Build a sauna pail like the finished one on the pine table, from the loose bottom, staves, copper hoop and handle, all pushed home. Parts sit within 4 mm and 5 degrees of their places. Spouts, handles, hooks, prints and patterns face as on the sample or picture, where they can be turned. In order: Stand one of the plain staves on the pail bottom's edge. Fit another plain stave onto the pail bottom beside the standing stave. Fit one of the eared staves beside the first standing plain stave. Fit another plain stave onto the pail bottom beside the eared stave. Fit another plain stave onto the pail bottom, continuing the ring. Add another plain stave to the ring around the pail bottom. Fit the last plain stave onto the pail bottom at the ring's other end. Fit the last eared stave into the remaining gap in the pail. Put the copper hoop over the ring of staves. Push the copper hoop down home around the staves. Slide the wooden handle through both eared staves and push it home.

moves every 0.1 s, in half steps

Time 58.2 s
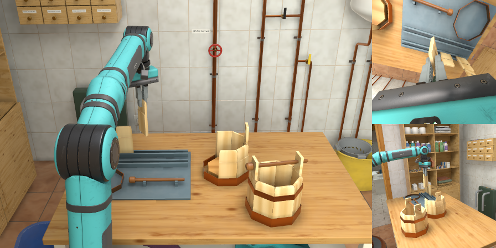C527 R464640560499600500409499458008

R630504496501584498500
R629532497499584497500
R629552495498584498500
R626570494500582498500
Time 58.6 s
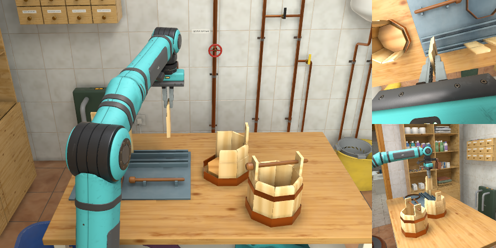C527 R487644559499600500400499508008

R624578496500582498500
R616578496500576498500
R604570496499568498500
R585558497501556497500
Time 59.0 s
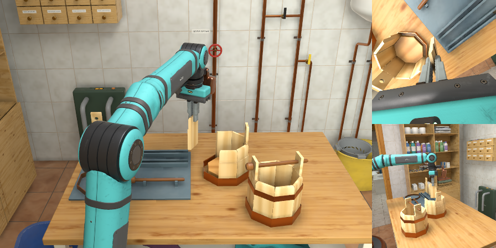C527 R506656559499600500412499548008

R566544497501544497500
R545532497500530497500
R529520497500520500500
R513508499
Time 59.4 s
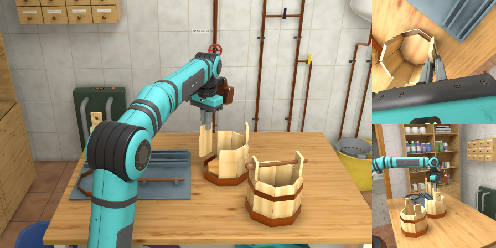C527 R518664559500600500428500570008

hold
hold
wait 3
R496496499
R494496497
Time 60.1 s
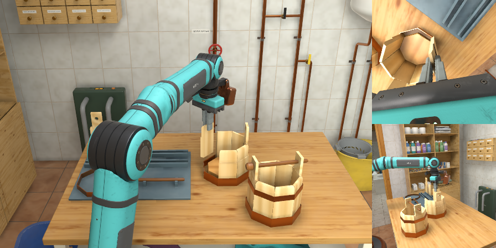C527 R519665559500600500429500571008

hold
hold
hold
R507502501
R517506506501502499500
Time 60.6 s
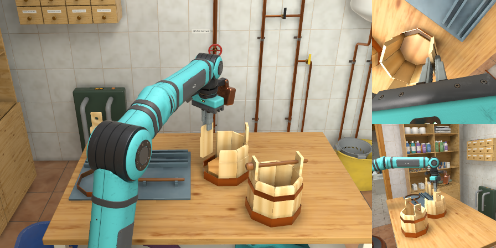C527 R518665559500600500429500571008

R521510507
R517512506
R509514503
R503518500
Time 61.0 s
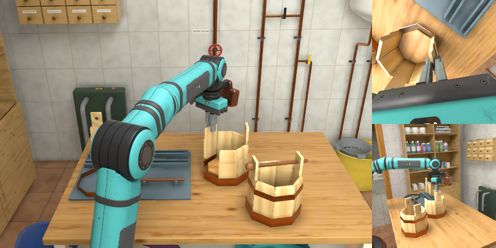C527 R522667560500600501430500572008

R499528499
R499536499
R497544500
R499546499
